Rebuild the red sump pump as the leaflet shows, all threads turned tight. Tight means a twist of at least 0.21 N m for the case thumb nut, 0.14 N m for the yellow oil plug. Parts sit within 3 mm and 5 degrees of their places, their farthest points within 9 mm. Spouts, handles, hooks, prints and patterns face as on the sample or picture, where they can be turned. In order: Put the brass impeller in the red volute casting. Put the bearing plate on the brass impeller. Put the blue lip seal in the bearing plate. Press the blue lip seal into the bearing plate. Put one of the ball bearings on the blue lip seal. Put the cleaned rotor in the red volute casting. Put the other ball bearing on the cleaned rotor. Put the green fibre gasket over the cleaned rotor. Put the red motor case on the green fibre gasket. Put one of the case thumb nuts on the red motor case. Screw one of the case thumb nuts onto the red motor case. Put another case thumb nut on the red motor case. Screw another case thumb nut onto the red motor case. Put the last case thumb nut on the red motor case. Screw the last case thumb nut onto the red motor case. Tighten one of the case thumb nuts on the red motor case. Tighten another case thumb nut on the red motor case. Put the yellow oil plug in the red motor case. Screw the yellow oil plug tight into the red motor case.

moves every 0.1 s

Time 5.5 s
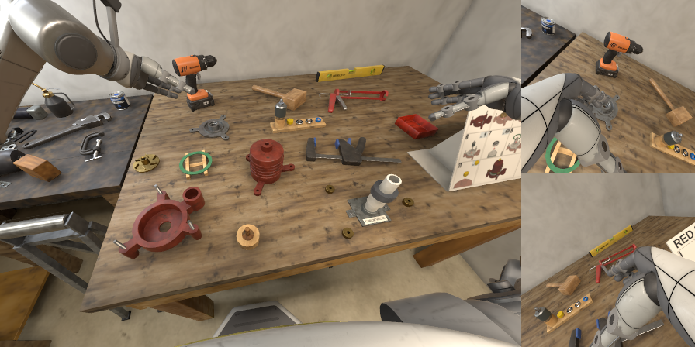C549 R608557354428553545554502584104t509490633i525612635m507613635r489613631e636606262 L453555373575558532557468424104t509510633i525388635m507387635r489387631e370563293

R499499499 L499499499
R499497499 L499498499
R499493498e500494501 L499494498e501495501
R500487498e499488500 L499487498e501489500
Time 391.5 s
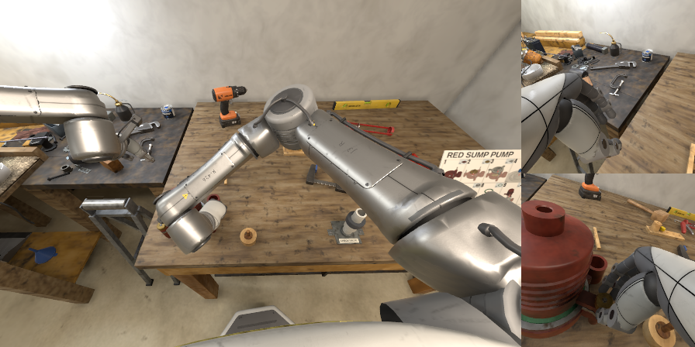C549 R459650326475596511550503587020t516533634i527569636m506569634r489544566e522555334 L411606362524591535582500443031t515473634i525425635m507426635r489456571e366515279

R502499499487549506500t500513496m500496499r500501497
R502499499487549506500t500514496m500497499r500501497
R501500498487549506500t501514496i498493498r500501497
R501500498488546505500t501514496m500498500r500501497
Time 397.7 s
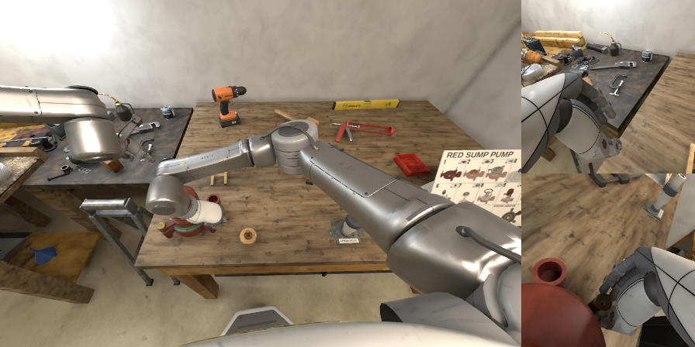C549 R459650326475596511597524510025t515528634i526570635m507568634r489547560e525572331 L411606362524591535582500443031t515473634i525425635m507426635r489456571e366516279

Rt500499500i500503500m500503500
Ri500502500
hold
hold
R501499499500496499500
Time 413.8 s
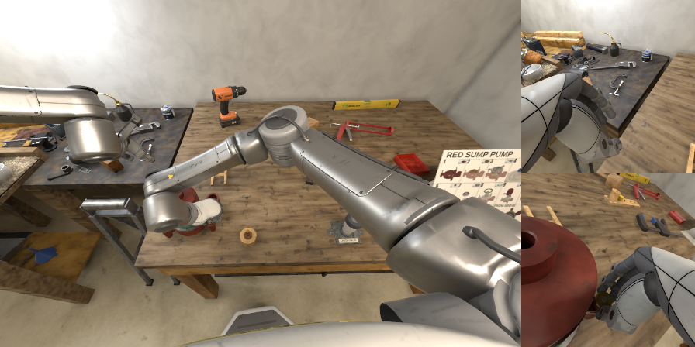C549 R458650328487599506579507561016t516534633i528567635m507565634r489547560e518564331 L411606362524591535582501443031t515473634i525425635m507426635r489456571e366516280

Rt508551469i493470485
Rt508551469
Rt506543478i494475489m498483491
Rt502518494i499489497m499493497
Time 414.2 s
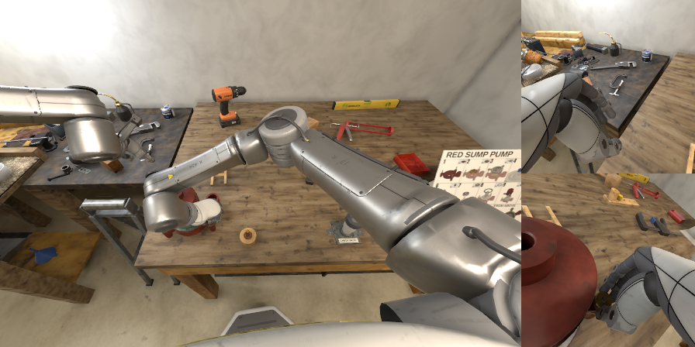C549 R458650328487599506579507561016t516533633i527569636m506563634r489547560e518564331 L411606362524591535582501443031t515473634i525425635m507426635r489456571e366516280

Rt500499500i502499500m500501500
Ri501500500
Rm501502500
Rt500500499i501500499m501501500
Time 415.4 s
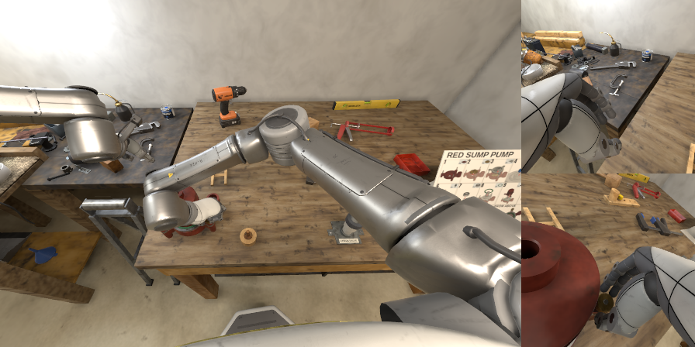C549 R458650328486599506579508561032t515526634i526574635m507575635r489544570e518564331 L411606362524591535582500443031t515473634i525425635m507426635r489456571e366516279

hold
R501499499501498500500t500501500
R501499499503482499500
R501499499505463498500
R501499499507453497500
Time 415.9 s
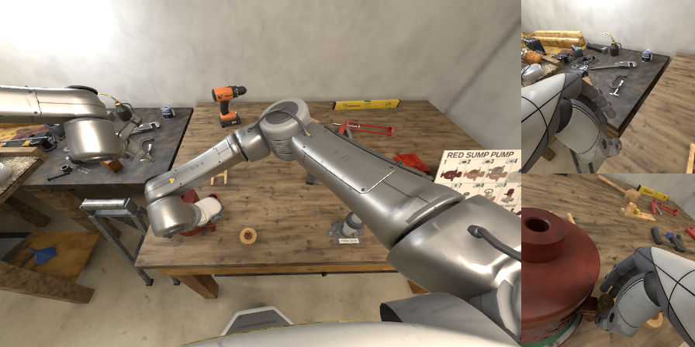C549 R458650328486599506559503581031t515527634i526574635m507574636r489543571e519559332 L411606362524591535582500442031t515473634i525425635m507426635r489456571e366515279

R502499498507452497500e509474507
R502498498507452498500
R502498499507454498500
R502499499504471498500
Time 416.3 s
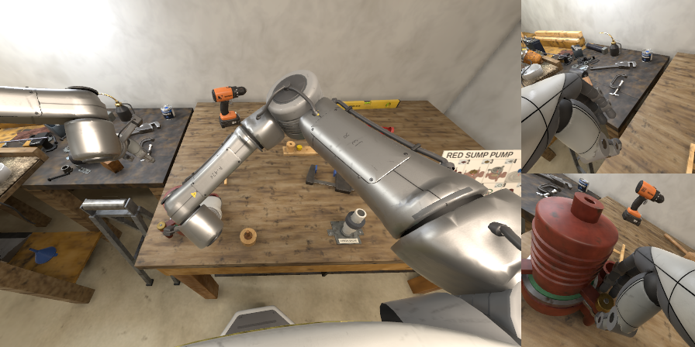C549 R458650328486599507490492599030t515527634i526574635m507574636r489543571e523547335 L411607362524591535582500443031t515473634i525425635m507426635r489456571e366516280

R501499499501490499500
hold
hold
Ri500498500m500498500
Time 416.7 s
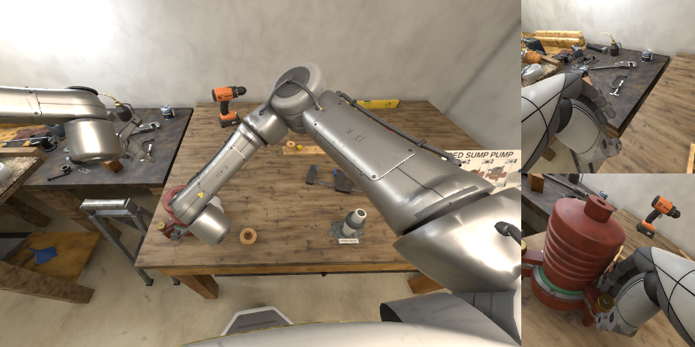C549 R458650328487599506481491598030t515527634i526574635m507574636r489543571e524545335 L411607362524591535582500443031t515473634i525425635m507426635r489456571e366516279

Rt500503501i500495500m500494500
Ri500495500
Rt501504501i500495500m500494500
Rt501505500i500494500m500499500
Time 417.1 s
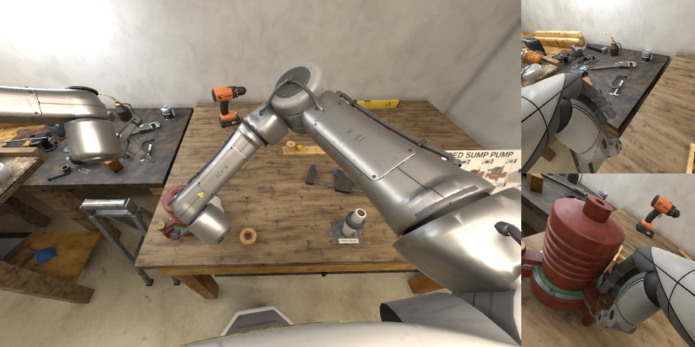C549 R458650328486599506481491598024t515529635i526570636m507569636r489543571e524545335 L411606362524591535582500443031t515473634i525425635m507426635r489456571e366516279

Rt500502499i500499499m500498499
Rt502521493i498491496m499490495r500500499
Rt505539482i497481492m499480490r500500497
Rt505540482i497480493m499479490
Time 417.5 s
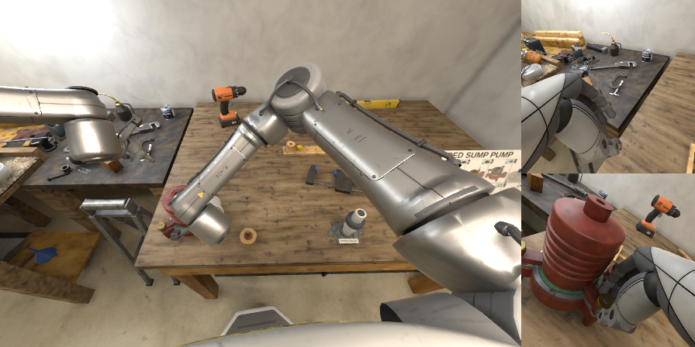C549 R458650328486599506481491598019t516533634i526568635m507568635r489543570e524546335 L411607362524591535582500443031t515473634i525425635m507426635r489456571e366516279

Rt505541480i496479492m499478489r500500497
R501498499500501501500t506545477i495477491m498476488r500500497
R500499499499509501500t506546476i495476490r500500497
R500499499498519501500t506546474m498475487r500500497
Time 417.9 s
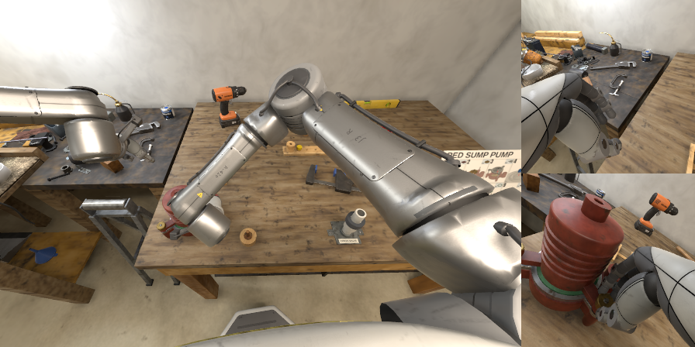C549 R458650328486599506484492598017t516533634i527567635m506567635r489543566e523547335 L411606362524591535582500442031t515473634i525425635m507426635r489456571e366516279

R500499500497523502500t507550470i494473488m501476487r500501497
R499499500497524502500t507550469i493472487r500501497
R499499500497525502500t507550470r500501497
R497499500496525502500t507550470i493470486r500501498
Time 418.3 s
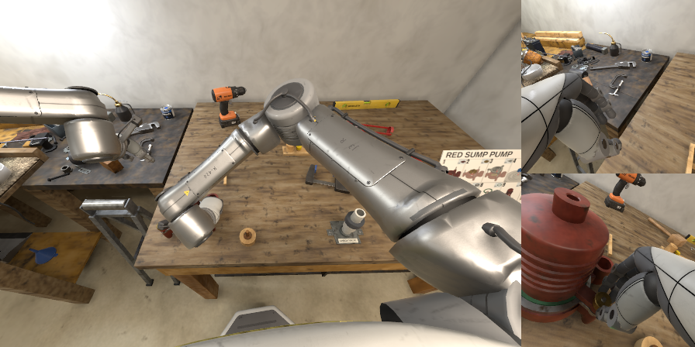C549 R459650328487599506518496598016t516534634i526568636m507564634r489544563e520553334 L411606362524591535582501443031t515473634i525425635m507426635r489456571e365516280

R496499500496525502500t507551469m497478487
R497499500497525502500t507552469i496470486r500502499
R497499500497525502500t508552469m496477487
R498499500497525503500t507552469i496471486
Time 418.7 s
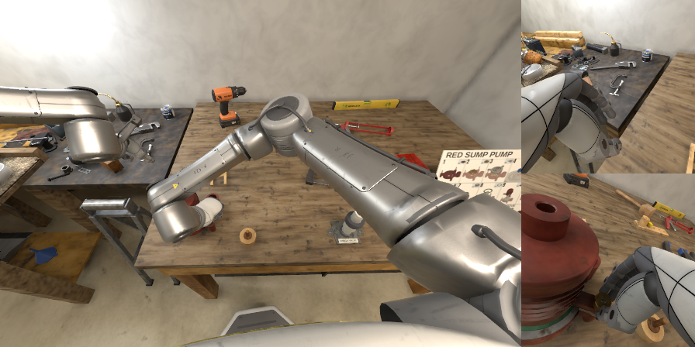C549 R459650328487599506555502583018t516533634i524568636m509566635r489546561e519559332 L411606362524591535582501443031t515473634i525425635m507426635r489456571e366516280

R498499501497526503500t507551469
R498499501496524502500t507552469
R498499501497516502500t507552469e501513498
Rt507552469
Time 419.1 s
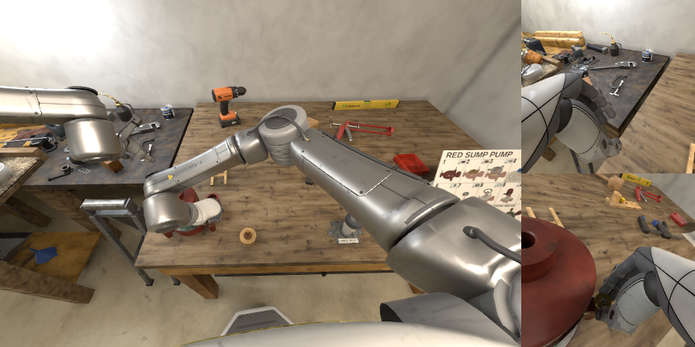C549 R458650328487599506578507562018t516533634i525568635m509566635r489546560e518564331 L411606362524591535582501443031t515473634i525425635m507426635r489456571e366516280

R499499501500502501500t507552469
Rt507552469
R499499501t505544477i497477490m497480490
Rt501518494i499491497m498492497
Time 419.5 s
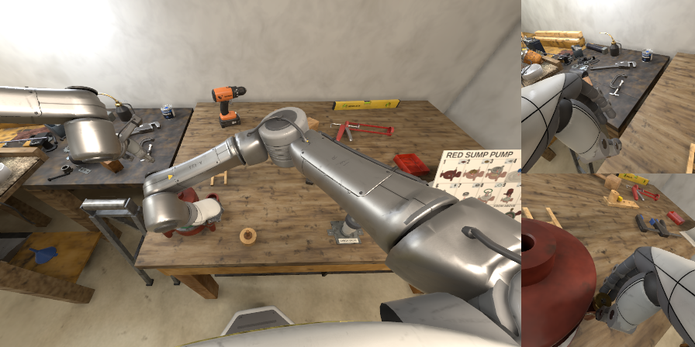C549 R458650328487599506579506561018t516533634i524568635m509566635r489546560e518565331 L411606362524591535582501443031t515473634i525425635m507426635r489456571e366516280

Rt500499500i501500500m500501500
Ri500501500
hold
Rt500500499i499501500m501501500
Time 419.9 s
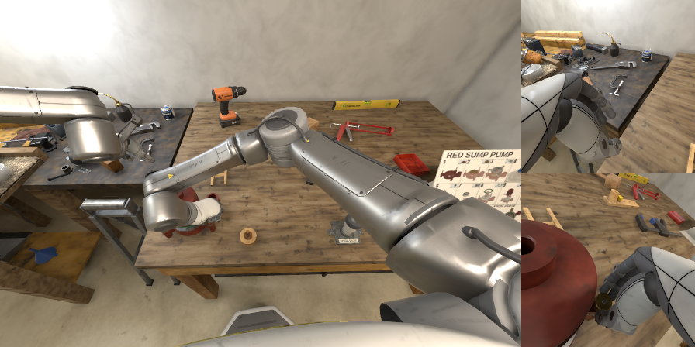C549 R458650328487599506579507561023t515530634i525570636m508567635r489546560e518565331 L411606362524591535582500442031t515473634i525425635m507426635r489456571e366516280

Rt500499499i500502500m501503500
Rt499495499i500506500m500507500r500499503
Rt499495500i501507500m499508500r500499506
Rt500497501i501504500m498506500
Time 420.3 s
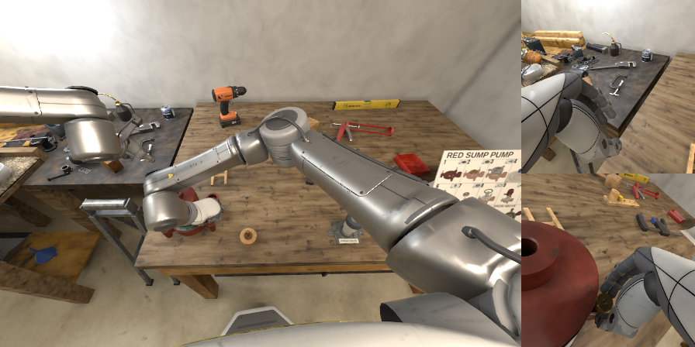C549 R458650328486599506579507561032t515526633i525575636m509574635r489545563e519565331 L411606362524591535582500443031t515473634i525425635m507426635r489456571e366516279

Rt500501501i501500500m498501500r500499506
Rr500499505
Ri500498500r500498504
Rm500499500
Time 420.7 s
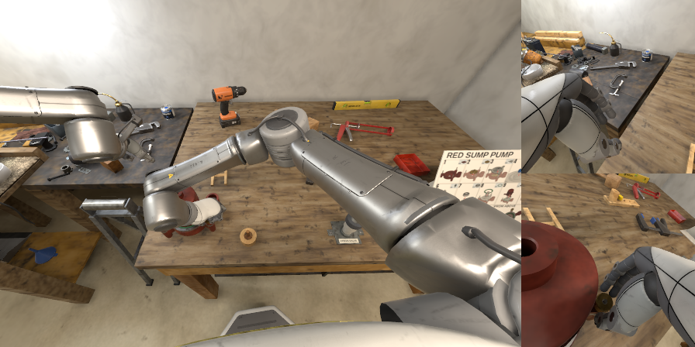C549 R458650328486599506579507561032t515526634i526575636m507575635r489544570e519565331 L411606362524591535582501443031t515473634i525425635m507426635r489456571e366516279

Rr500499501
hold
R502494499500495500500
R504488498500490500500
R506481497500487500500
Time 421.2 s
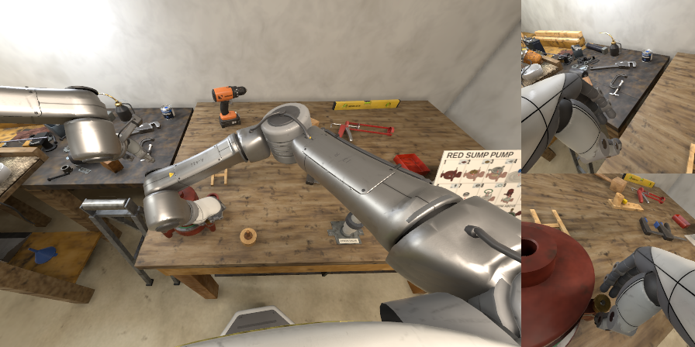C549 R459648328486599505574507567031t515527634i525574636m507574635r489543571e520562332 L411606362524591535582500443031t515473634i525425635m507426635r489456571e366516279

R507477497500487501500
R506479497500490501500
R505484498500493500500
R503492499
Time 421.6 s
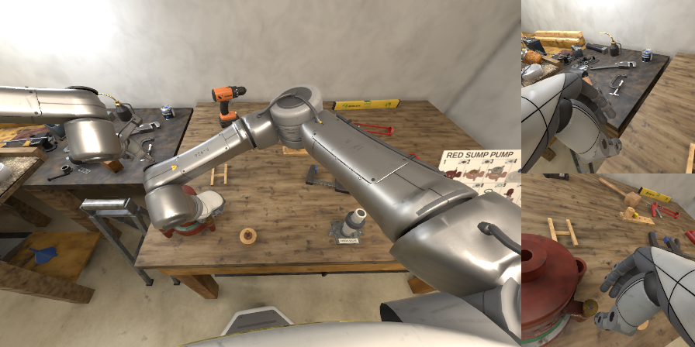C549 R461639327484599503563508577031t515527634i525574636m507574635r489543571e524554335 L411606362524591535582501442031t515473634i525425635m507426635r489456571e366516279

hold
R501499499
hold
R502499500 Lt500501500i500499500m500499500
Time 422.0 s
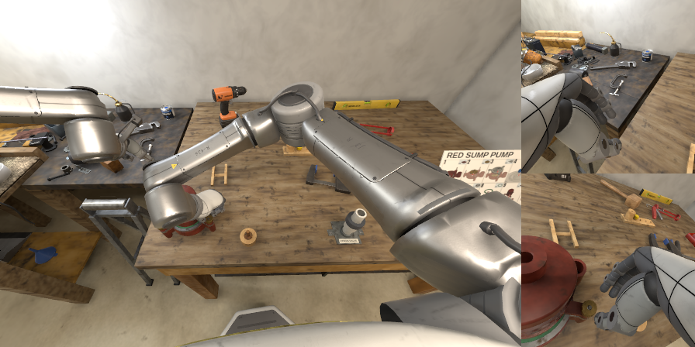C549 R461639327485599503562508578031t515527634i525574636m507574635r489543571e524554335 L411606362524591535582500443031t515473634i525425635m507426635r489456571e366516279

R508498506501498500500
R515496513501497501500
R523493523502496503500 Lt500501500
R531491531503495503500 L502499498
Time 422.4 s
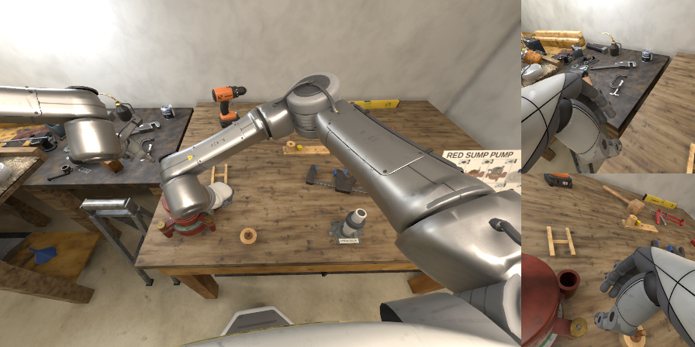C549 R467637333483598504559507580031t515527634i525574636m507574635r489543571e532550338 L411606362524591535582500442033t515474634i525425635m507425635r489456571e366516280

R535489535503494503500 L503499491498498500500
R536489537503494503500 L504498481497496500500
R536489537504494504500 L505498469495493499500
R535489537504493504500 L506498459492491499500
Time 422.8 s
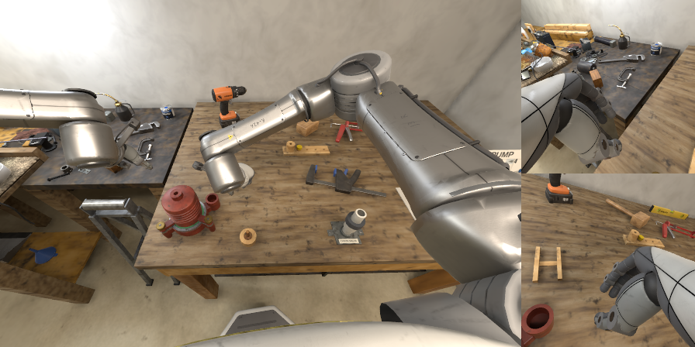C549 R481633349477597507551506586031t515527634i525574636m507574635r489543571e553542341 L412606354523592532585497448033t515474634i525425635m507425635r489456571e365515277

R536489537504493503500 L507498454491490498500
R536490537504494503500 L507499452490489498500e500494495
R536490538503494504500 L507500451490488498500e500494496
R537490538503494504500 L507501453490489497500e499498495
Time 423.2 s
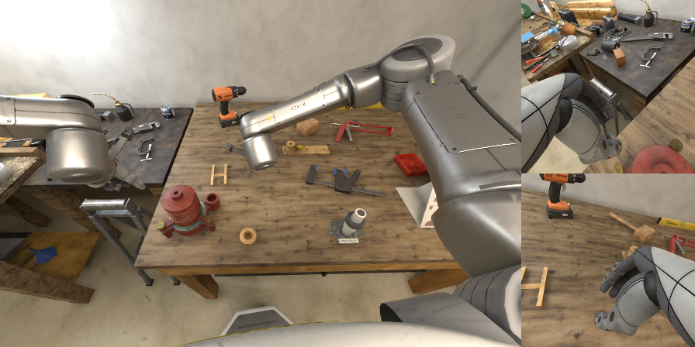C549 R498628369471595509540504591031t515527634i525574636m507574635r489543571e574536340 L414606331521595522593488466034t515474634i525425635m507425635r489456571e364512274

R537489538503494504500 L506510462492491497500
R536489537503493504500 L504520473494494498500
R535490537503494505500 L503526485
R535491537503494505500 L502527494498499500500
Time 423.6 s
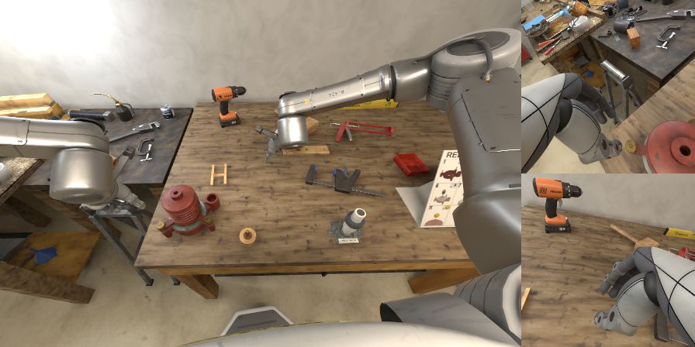C549 R514624385464593510531502595031t515527634i525574636m507574635r489543571e594533334 L415615321522596517595483474034t515474634i525425635m507425635r489456571e363516276

R531491533503495504500 L501528499
R527492527502496503500 L500528499
R519494519502497502500 L500528498e505516517
R512495512502498502500 L500527498e505516516
